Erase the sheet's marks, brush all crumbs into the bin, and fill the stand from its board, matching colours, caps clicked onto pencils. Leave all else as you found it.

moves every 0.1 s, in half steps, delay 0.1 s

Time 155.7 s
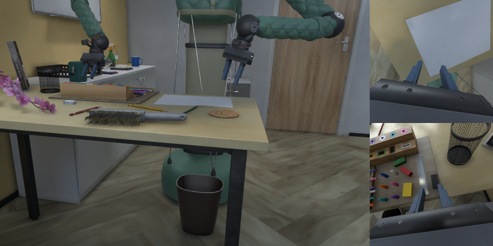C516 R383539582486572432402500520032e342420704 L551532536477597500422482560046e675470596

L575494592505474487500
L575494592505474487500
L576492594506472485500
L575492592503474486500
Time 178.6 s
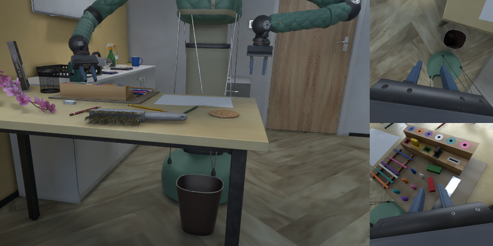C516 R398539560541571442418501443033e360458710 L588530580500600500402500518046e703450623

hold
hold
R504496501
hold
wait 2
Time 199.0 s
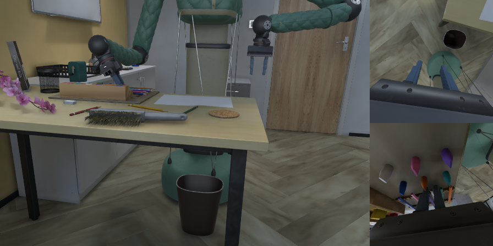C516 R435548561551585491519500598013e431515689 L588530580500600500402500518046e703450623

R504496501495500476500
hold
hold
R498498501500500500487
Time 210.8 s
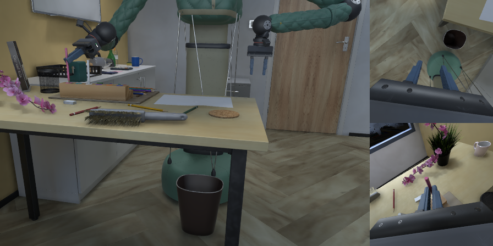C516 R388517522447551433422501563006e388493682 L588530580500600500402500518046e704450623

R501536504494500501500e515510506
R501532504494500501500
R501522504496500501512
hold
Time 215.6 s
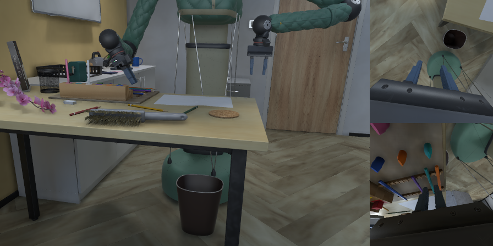C516 R446543564551586491519500598015e414508695 L588530580500600500402500518046e703450623

R500530500
R498516501
hold
hold
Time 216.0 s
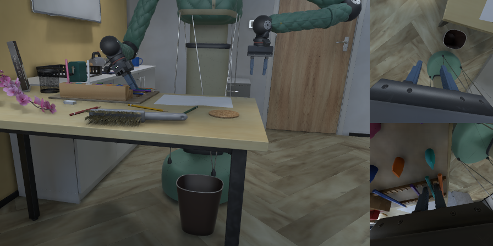C516 R447548564551586491519500598015e415508695 L588530580500600500402500518046e703450623

R500498502500500500485
hold
hold
hold
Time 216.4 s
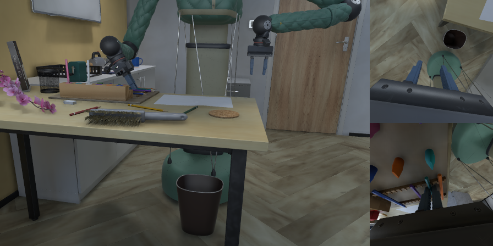C516 R447548564551586491518500598005e415508695 L588530580500600500402500518046e703450623

hold
hold
R498472501498500500500
R492444498495498503500
R477424486482492516500
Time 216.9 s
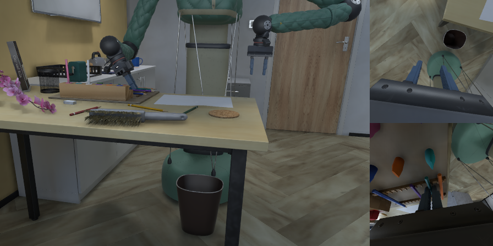C516 R447545564551586490518500598005e414508695 L588530580500600500402500518046e703450623

R461420474468484529500
R452422468460478538500
R447426465459476542500
R447434465463476544500
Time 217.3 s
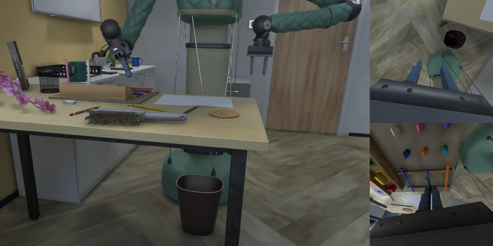C516 R439530559534591476504524597005e403502695 L588530580500600500402500518046e703450623

R446434460464474549500
R446442458467476552500
R444448458469476552500
R443456455472476555500
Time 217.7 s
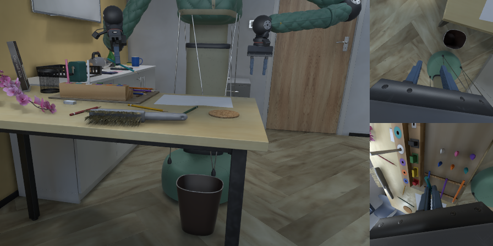C516 R428517550507590457475543587005e391494692 L588530580500600500402500518046e703450623

R443464453476478556500e452464470
R444472450480480559500
R444480450484480560500
R445486448487482561500
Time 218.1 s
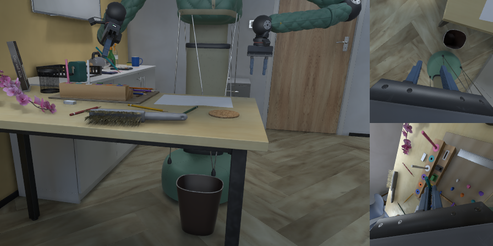C516 R418511541484581444448541575005e384489688 L588530580500600500402500518046e703450623

R441488445489484563500
R443492445491488564500e485486453
R443494447493490562500
R450504451497492547500
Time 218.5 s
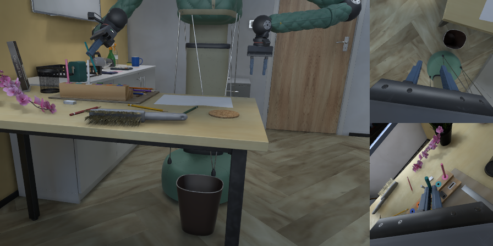C516 R405509528455561435425515565005e378484678 L588530580500600500402500518046e703450623

R459514457499496531500
R475512475
R491504494499500504500
hold
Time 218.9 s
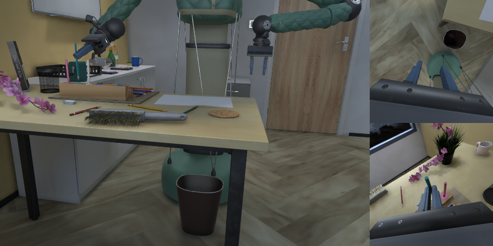C516 R398512521446551433422500563005e379485674 L588530580500600500402500518046e703450623

R501498504
hold
hold
hold
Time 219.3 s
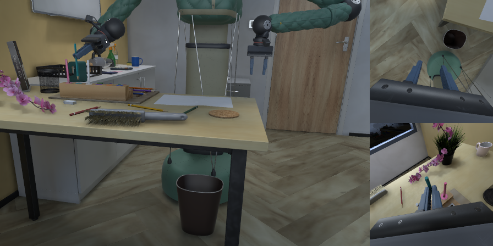C516 R398512521446551433422500563005e379485674 L588530580500600500402500518046e704450623

R502496500
R501496502
hold
hold
hold
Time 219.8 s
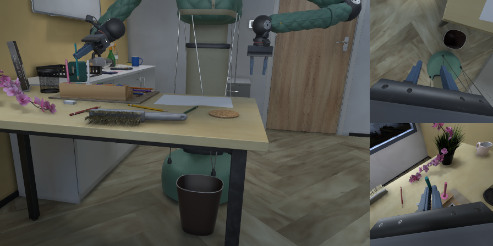C516 R398512521446551433422500563005e379485674 L588530580500600500402500518046e704450623

R500502500
R502508500
R502516500
R501522502
R499528504498500500500e507506498
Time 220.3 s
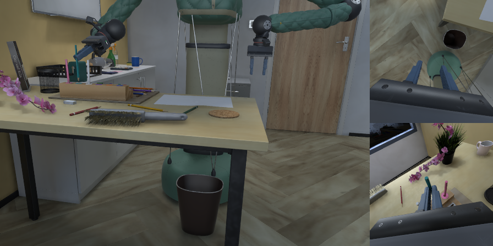C516 R398514521446551433422500563005e380486675 L588530580500600500402500518046e704450623

R499534504
R499536504496500501500
R501538504494500501500
R501530504494500501500
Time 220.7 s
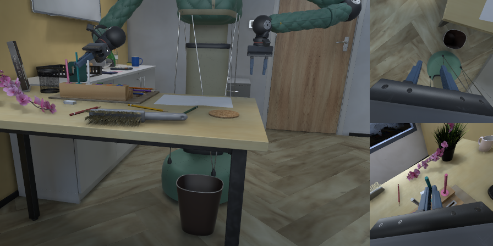C516 R398522521446550432422502563005e383488676 L588530580500600500402500518046e704450623

R501520504496500501513
R499508504
R500502502
hold
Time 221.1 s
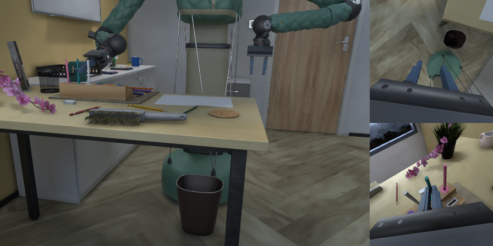C516 R399526521446548431422503563018e384489677 L588530580500600500402500518046e704450623

hold
hold
hold
R513488524499500498500
R524480547500500492497e489492528
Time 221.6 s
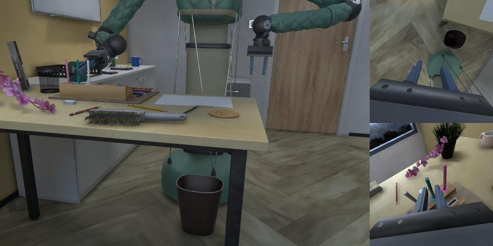C516 R399525522446548431422503563018e384489678 L588530580500600500402500518046e704450623

R510486562501502469500e473478545
R484496560502506449500e461464552
R464504557505510435500
R459506550508512434500
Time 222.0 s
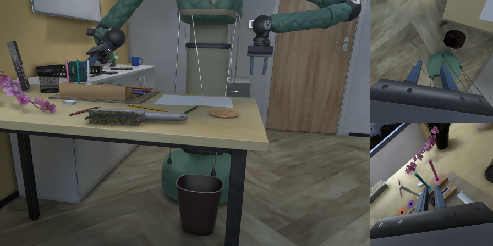C516 R398524535461563433429525566015e377483690 L588530581500600500402500518046e704450623

R466508545512514433500
R481508545515516436500e461456524
R502510544519518437500
R524514539521518439500
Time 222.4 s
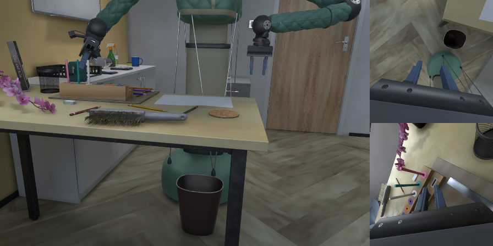C516 R394526543487581443454545576015e369474696 L588530580500600500402500518046e703450623

R549520536525520440500
R570522533528522443500
R594526529532522446500
R605526523533522450500
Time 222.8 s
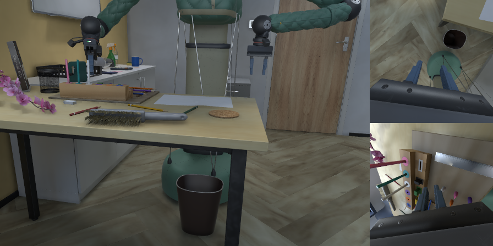C516 R404530549512590457481544588015e371476697 L588530580500600500402500518046e703450623

R619528520534522455500e553556461
R619526518535520459500
R621526517536518461500
R615524517535518465500
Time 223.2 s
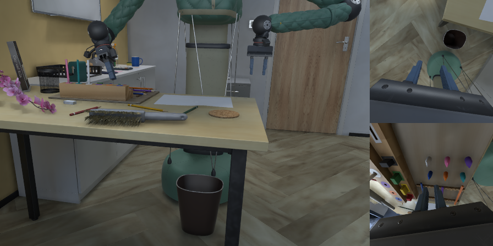C516 R431537553538590478509520598015e385490689 L588530580500600500402500518046e703450623

R598518513531516473500
R577516512526512477500
R543508508515506487500
hold
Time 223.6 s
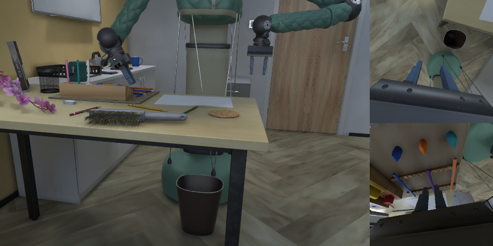C516 R447541555550586489519501598015e393496685 L588530580500600500402500518046e703450623

R500498502
R498498501
hold
hold
R498498501
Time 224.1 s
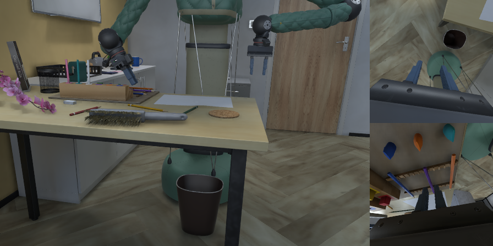C516 R448541555551586490519500598015e394497684 L588530580500600500402500518046e704450623

hold
hold
R497498503
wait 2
R500516498
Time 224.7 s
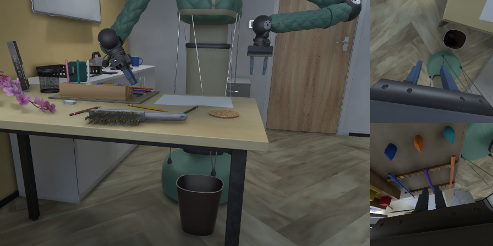C516 R448541555551586490519500598015e394497684 L588530580500600500402500518046e704450623

R503532497
R502536499
R500528500
R500516502
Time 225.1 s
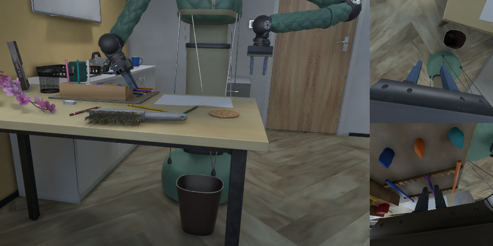C516 R448548555551586490519500598015e396499684 L588530580500600500402500518046e704450623

hold
hold
R500496502498500500485
hold
hold
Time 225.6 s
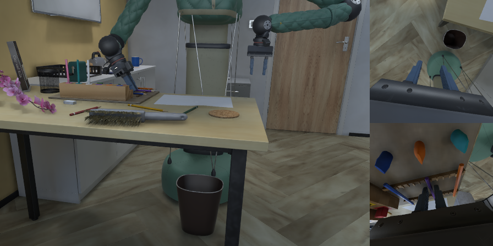C516 R448548555551586490519500598009e396499684 L588530580500600500402500518046e704450623

hold
hold
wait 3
R498472500
R494446499495496505500
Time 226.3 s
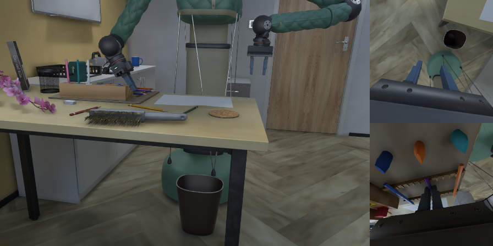C516 R448547555551585490519500598006e396499684 L588530580500600500402500518046e704450623

R485428492481490518500
R478430489466482531500
R475436484460478540500
R471444483461476542500
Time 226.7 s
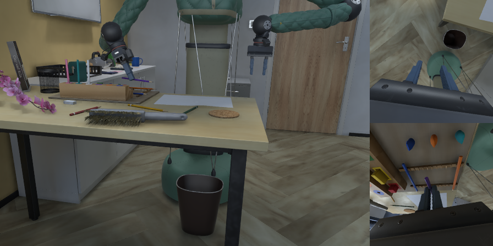C516 R444533552535591477506522597006e388493685 L588530580500600500402500518046e704450623

R472450481463476544500
R470452478464476549500
R469454474467476550500
R468456470471476553500
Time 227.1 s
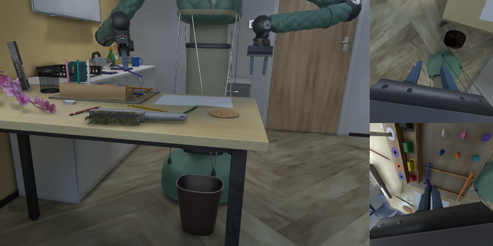C516 R438523547510590458479543588006e381487685 L588530580500600500402500518046e703450623

R468460463474478556500
R469464460478478556500e481482458
R466468455482480557500e483484451
R465470450484482558500e490486448
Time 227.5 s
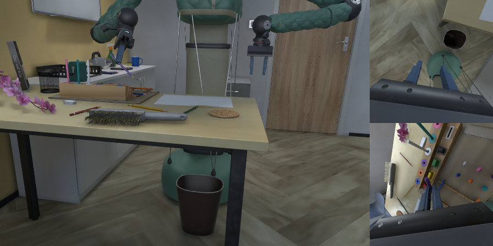C516 R432516539483581444448541575006e377483678 L588530580500600500402500518046e703450623

R466472446487484561500
R464472444489484561500
R465474442493486562500
R465478442496490561500e503494437
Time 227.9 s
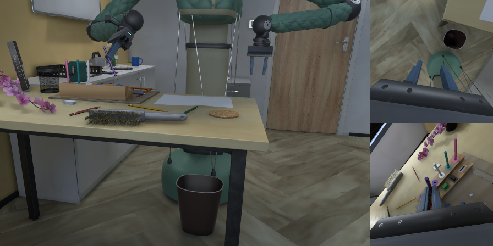C516 R424511527459564435427518565006e376481667 L588530580500600500402500518046e703450623

R466492446497494547500
R468506455499496531500
R477508476499498514500
R491502494
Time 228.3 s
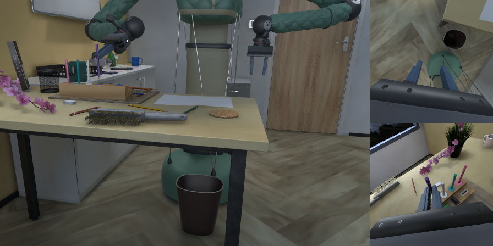C516 R418511518446552433422500563006e377481659 L588530580500600500402500518046e704450623

hold
hold
hold
hold
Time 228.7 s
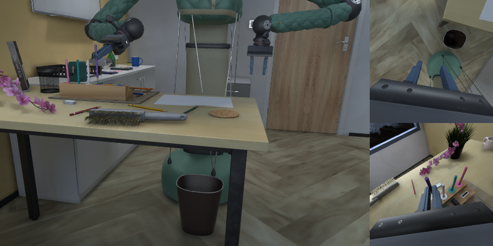C516 R418512518446551433422500563006e377481659 L588530580500600500402500518046e704450623

hold
R501498502
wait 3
R500502500
R502508499
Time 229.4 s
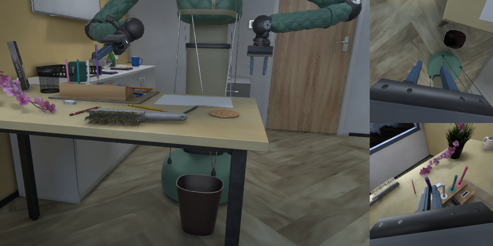C516 R419512518446551433422500563006e377481659 L588530580500600500402500518046e704450623

R504516499
R502522500
R500528502498500500500
R497534503e508508502
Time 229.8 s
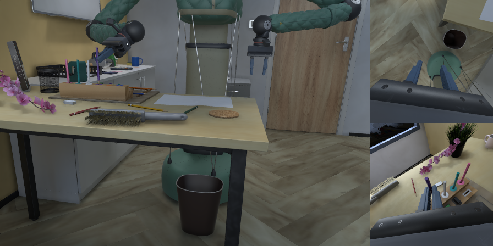C516 R419516517446551433422500563006e379483659 L588530580500600500402500518046e704450623

R499538506496500501500e507508504
R499536506494500501500
R499530504494500501500
R500520502494500501512
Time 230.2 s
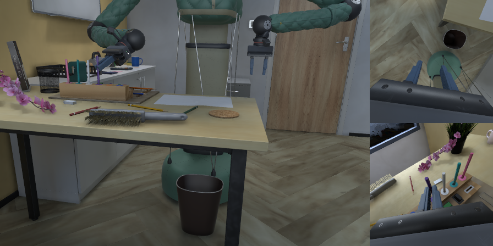C516 R419523518446549431422502563006e381485661 L588530580500600500402500518046e704450623

R500510502
hold
hold
hold
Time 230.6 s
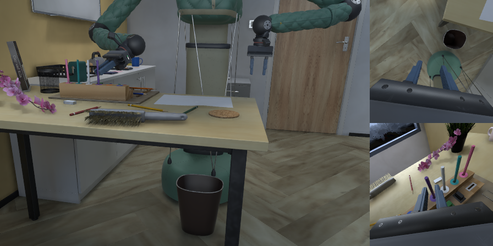C516 R419526517446547430422503563018e382485662 L588530580500600500402500518046e704450623

hold
hold
hold
R499496504
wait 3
R513490524
